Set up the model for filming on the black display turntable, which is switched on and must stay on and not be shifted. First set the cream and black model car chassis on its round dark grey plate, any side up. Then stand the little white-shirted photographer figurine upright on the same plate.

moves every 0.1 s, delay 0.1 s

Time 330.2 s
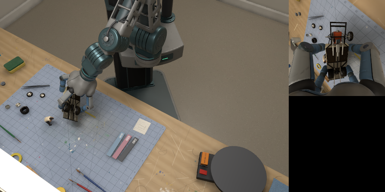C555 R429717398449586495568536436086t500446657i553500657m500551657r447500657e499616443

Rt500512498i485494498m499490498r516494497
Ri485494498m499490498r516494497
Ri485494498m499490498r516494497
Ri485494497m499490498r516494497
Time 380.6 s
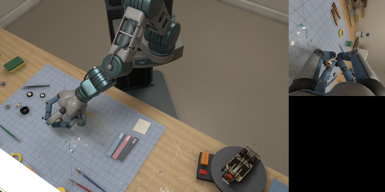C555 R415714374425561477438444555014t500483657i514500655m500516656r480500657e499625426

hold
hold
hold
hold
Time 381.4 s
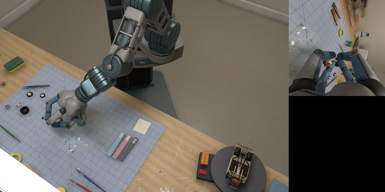C555 R415714374425561477438444555014t500483657i514500655m500516656r480500657e499625426

R499500501495501495500
R498500501489503489500
R497500503485504485500
R497501503483504482500
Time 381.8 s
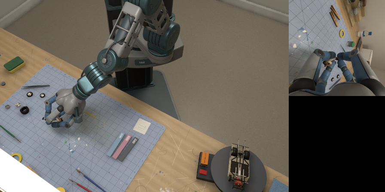C555 R415714374432567471434460563014t500482657i514500655m500516656r480500657e497623430

R498501503481504480500
R497501503479505479500
R497503504477505477500
R497505504477505476500
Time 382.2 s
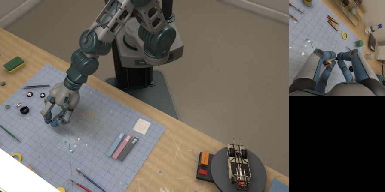C555 R415715375448574457432495574014t500482657i514500655m500516656r480500657e493621436

R496506504477505476500
R497507504476505476500
R497507504476506477500
R496507504477505478500
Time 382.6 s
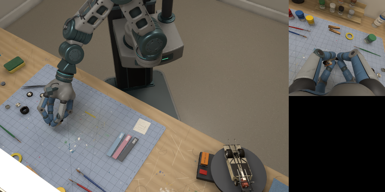C555 R414717376469570436445542572014t500482657i514500655m500516656r480500657e480621440

R498510503479504479500
R497512503481504481500
R498513503483504483500
R498512503486503486500
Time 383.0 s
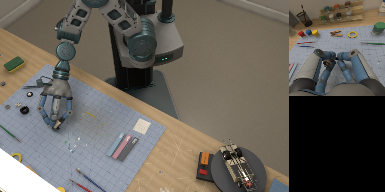C555 R413721376482556419467574559014t500482657i514500655m500516656r480500657e460627445

R499512501492502492500
R500511500
R501508500
R500505501
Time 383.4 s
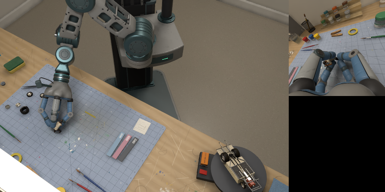C555 R413726377485550414476582552014t500482657i514500655m500516656r480500657e447635448

R500503500e503505501
Re506505500
R501500500
hold
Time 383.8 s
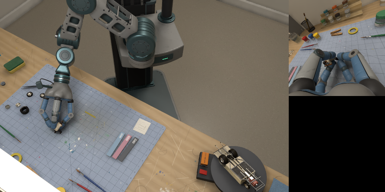C555 R413726376486550414476582552014t500482657i514500655m500516656r480500657e448636448

hold
hold
hold
hold
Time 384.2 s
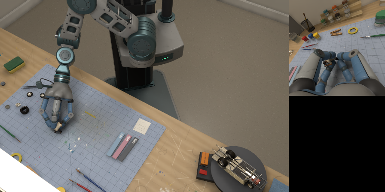C555 R413727377485550415476582552014t500482657i514500655m500516656r480500657e448636448

hold
hold
hold
hold
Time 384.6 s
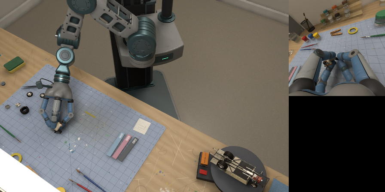C555 R413727377485550415476582552014t500482657i514500655m500516656r480500657e448636448

hold
hold
hold
hold
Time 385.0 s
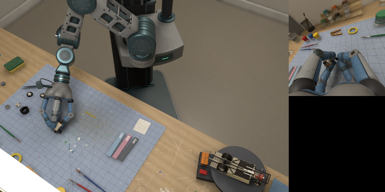C555 R413727377485550415476582552014t500482657i514500655m500516656r480500657e448636448

hold
hold
hold
hold
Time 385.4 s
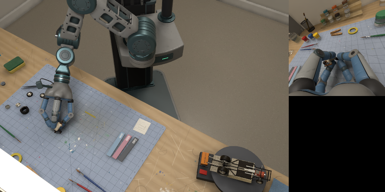C555 R413727377485550415476582552014t500482657i514500655m500516656r480500657e448636448

hold
hold
hold
hold
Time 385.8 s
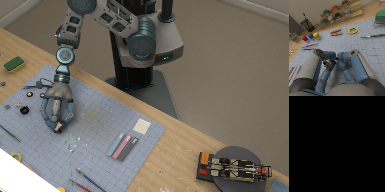C555 R413727377485550415476582552014t500482657i514500655m500516656r480500657e448636448

hold
hold
hold
hold
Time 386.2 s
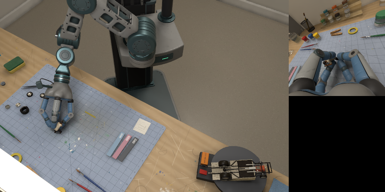C555 R413727377485550415476582552014t500482657i514500655m500516656r480500657e448636448

hold
hold
hold
hold
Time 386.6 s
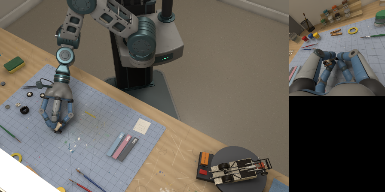C555 R413727377485550415476582552014t500482657i514500655m500516656r480500657e448636448

hold
hold
hold
hold
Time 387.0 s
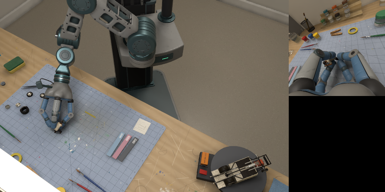C555 R413727377485550415476582552014t500482657i514500655m500516656r480500657e448636448

hold
hold
hold
hold
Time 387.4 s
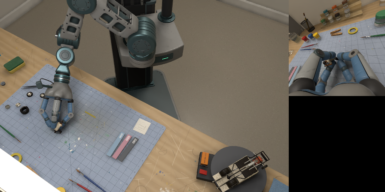C555 R413727377485550415476582552014t500482657i514500655m500516656r480500657e448636448

hold
hold
hold
hold
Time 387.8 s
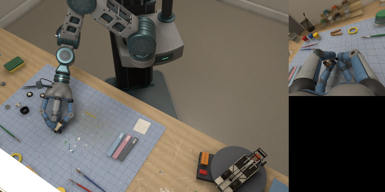C555 R413727377485550415476582552014t500482657i514500655m500516656r480500657e448636448

hold
hold
hold
hold
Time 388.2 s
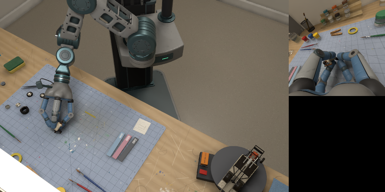C555 R413727377485550415476582552014t500482657i514500655m500516656r480500657e448636448

hold
hold
hold
hold
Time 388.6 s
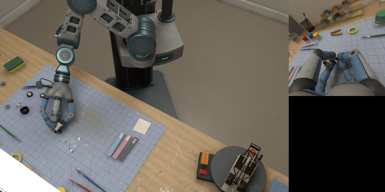C555 R413727377485550415476582552014t500482657i514500655m500516656r480500657e448636448

hold
hold
hold
hold
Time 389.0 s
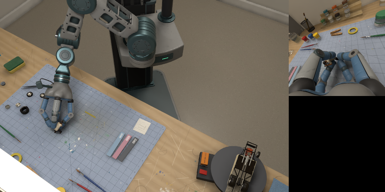C555 R413727377485550415476582552014t500482657i514500655m500516656r480500657e448636448

hold
hold
hold
hold
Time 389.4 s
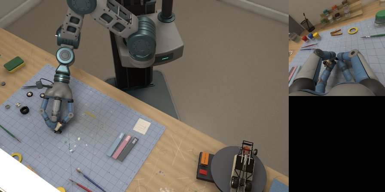C555 R413727377485550415476582552014t500482657i514500655m500516656r480500657e448636448

hold
hold
hold
hold
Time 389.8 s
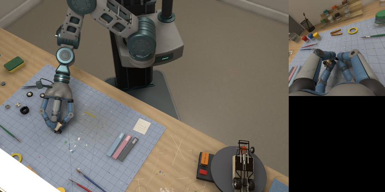C555 R413727377485550415476582552014t500482657i514500655m500516656r480500657e448636448

hold
hold
hold
hold
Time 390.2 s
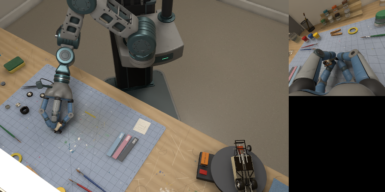C555 R413727377485550415476582552014t500482657i514500655m500516656r480500657e448636448

hold
hold
hold
hold
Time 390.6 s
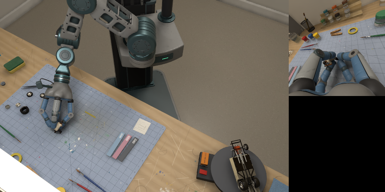C555 R413727377485550415476582552014t500482657i514500655m500516656r480500657e448636448

hold
hold
hold
hold
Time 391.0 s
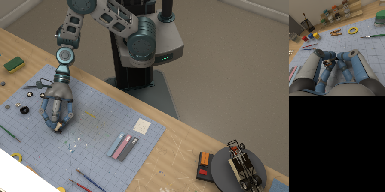C555 R413727377485550415476582552014t500482657i514500655m500516656r480500657e448636448

hold
hold
hold
hold
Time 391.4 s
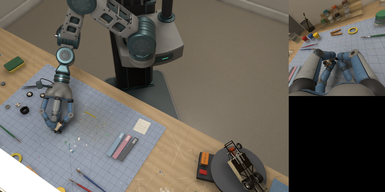C555 R413727377485550415476582552014t500482657i514500655m500516656r480500657e448636448

hold
hold
hold
hold
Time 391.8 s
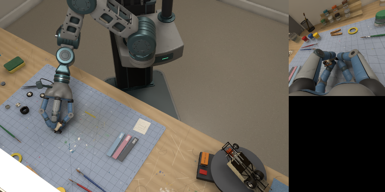C555 R413727377485550415476582552014t500482657i514500655m500516656r480500657e448636448

hold
hold
hold
hold
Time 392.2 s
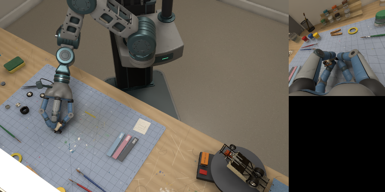C555 R413727377485550415476582552014t500482657i514500655m500516656r480500657e448636448

hold
hold
hold
hold
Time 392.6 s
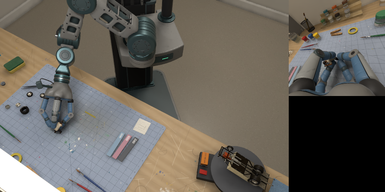C555 R413727377485550415476582552014t500482657i514500655m500516656r480500657e448636448

hold
hold
hold
hold
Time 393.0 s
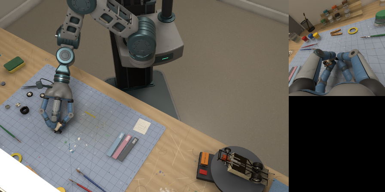C555 R413727377485550415476582552014t500482657i514500655m500516656r480500657e448636448

hold
hold
hold
hold
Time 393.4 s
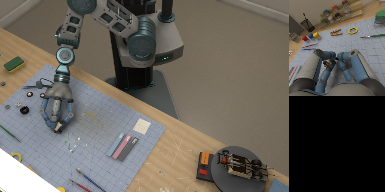C555 R413727377485550415476582552014t500482657i514500655m500516656r480500657e448636448

hold
hold
hold
hold
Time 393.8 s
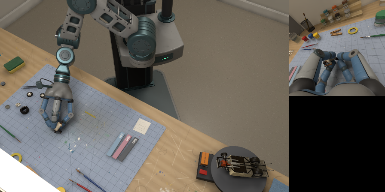C555 R413727377485550415476582552014t500482657i514500655m500516656r480500657e448636448

hold
hold
hold
hold
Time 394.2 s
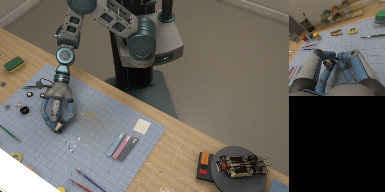C555 R413727377485550415476582552014t500482657i514500655m500516656r480500657e448636448

hold
hold
hold
hold
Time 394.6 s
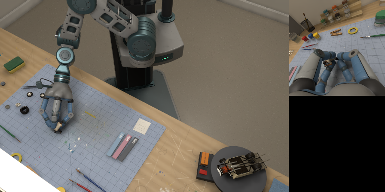C555 R413727377485550415476582552014t500482657i514500655m500516656r480500657e448636448

hold
hold
hold
hold
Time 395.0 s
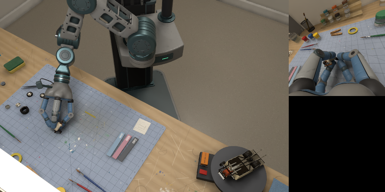C555 R413727377485550415476582552014t500482657i514500655m500516656r480500657e448636448

hold
hold
hold
hold
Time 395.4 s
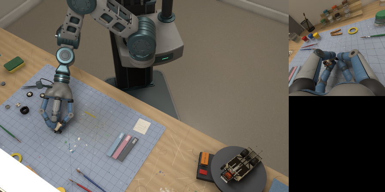C555 R413727377485550415476582552014t500482657i514500655m500516656r480500657e448636448

hold
hold
hold
hold
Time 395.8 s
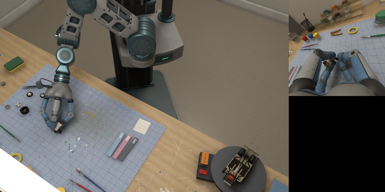C555 R413727377485550415476582552014t500482657i514500655m500516656r480500657e448636448

hold
hold
hold
hold
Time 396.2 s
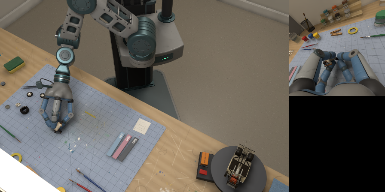C555 R413727377485550415476582552014t500482657i514500655m500516656r480500657e448636448

hold
hold
hold
hold
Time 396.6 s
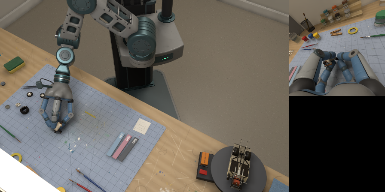C555 R413727377485550415476582552014t500482657i514500655m500516656r480500657e448636448

hold
hold
hold
hold
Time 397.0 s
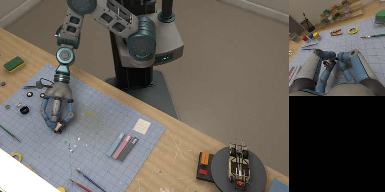C555 R413727377485550415476582552014t500482657i514500655m500516656r480500657e448636448

hold
hold
hold
hold
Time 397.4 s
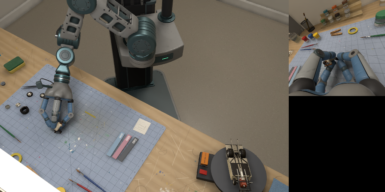C555 R413727377485550415476582552014t500482657i514500655m500516656r480500657e448636448

hold
hold
hold
hold
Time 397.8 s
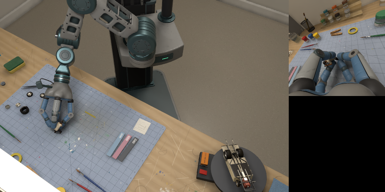C555 R413727377485550415476582552014t500482657i514500655m500516656r480500657e448636448

hold
hold
hold
hold
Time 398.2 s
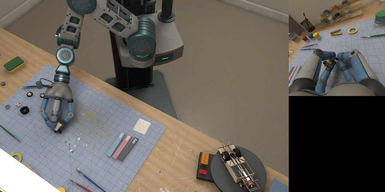C555 R413727377485550415476582552014t500482657i514500655m500516656r480500657e448636448

hold
hold
hold
hold
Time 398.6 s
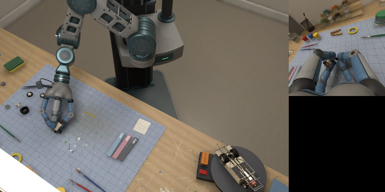C555 R413727377485550415476582552014t500482657i514500655m500516656r480500657e448636448

hold
hold
hold
hold
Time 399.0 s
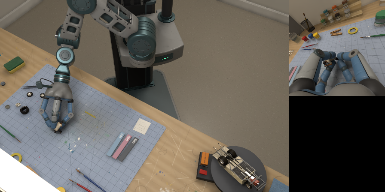C555 R413727377485550415476582552014t500482657i514500655m500516656r480500657e448636448

hold
hold
hold
hold
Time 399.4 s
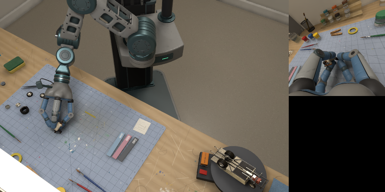C555 R413727377485550415476582552014t500482657i514500655m500516656r480500657e448636448

hold
hold
hold
hold
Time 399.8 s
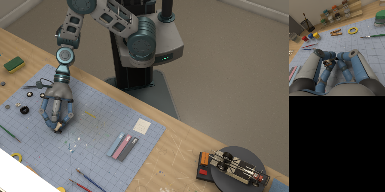C555 R413727377485550415476582552014t500482657i514500655m500516656r480500657e448636448

hold
hold
hold
hold
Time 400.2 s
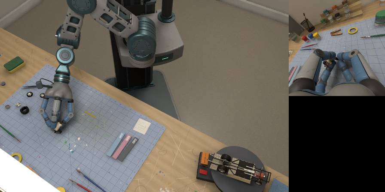C555 R413727377485550415476582552014t500482657i514500655m500516656r480500657e448636448

hold
hold
hold
hold
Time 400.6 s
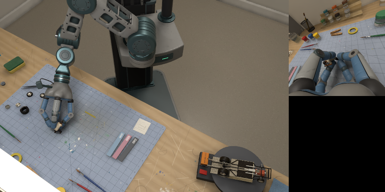C555 R413727377485550415476582552014t500482657i514500655m500516656r480500657e448636448

hold
hold
hold
hold
